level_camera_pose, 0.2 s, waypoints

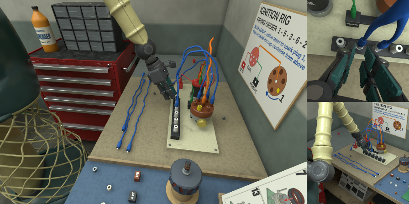R 73 425 611, 46 88 -11, -30 4 -95, 19. Base. Camera 520, -1 61 79, 100 1 0
R518606403546588489470504405019 B500500500

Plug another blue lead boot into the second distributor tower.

R511601403543589488474499403019
